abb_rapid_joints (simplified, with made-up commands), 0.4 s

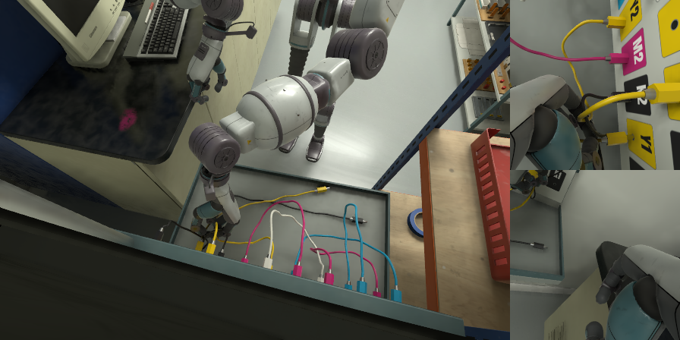R joints 83 55 -96 128 32 -88 99, 559 -196 964, -1 -4 -100, 94 -34 0, 16, tips 24 33 133, 25 84 136, 9 55 93. L joints 61 -2 -35 52 13 -76 157, 944 -33 908, 68 -46 -57, 20 -64 74, 0, tips 23 -55 134, 28 -72 136, 9 -56 78. Torso joints 555. Base. Camera 1010 198 1539, -40 -25 -88, -40 91 -7
T_ROB_R: MoveAbsJ [82.7,54.5,-96.4,128.2,32.3,-87.6,99.2], v10, fine, tool0;
T_ROB_R: g_MoveTo 16.3;
T_ROB_R: Set_thumb [24.5,32.5,133.2];
T_ROB_R: Set_index [25.4,83.8,135.6];
T_ROB_R: Set_middle [8.9,54.5,92.8];
T_ROB_L: MoveAbsJ [61.1,-1.6,-35.0,52.4,12.9,-75.9,157.4], v10, fine, tool0;
T_ROB_L: g_MoveTo 0.0;
T_ROB_L: Set_thumb [22.6,-55.0,134.0];
T_ROB_L: Set_index [27.5,-71.5,135.7];
T_ROB_L: Set_middle [8.8,-56.2,78.1];
Set_torso [554.8];
Set_base [0.0,0.0,0.0];

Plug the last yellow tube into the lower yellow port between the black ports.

T_ROB_R: g_MoveTo 16.4;
T_ROB_R: Set_thumb [24.6,32.4,133.2];
T_ROB_R: Set_index [25.0,84.5,135.1];
T_ROB_L: MoveAbsJ [61.3,-1.7,-34.9,52.1,13.0,-75.8,157.1], v10, fine, tool0;
T_ROB_L: Set_thumb [27.5,-73.0,122.0];
T_ROB_L: Set_index [30.3,-54.5,125.7];
T_ROB_L: Set_middle [8.8,-57.2,75.1];
Set_base [0.0,-0.1,0.0];
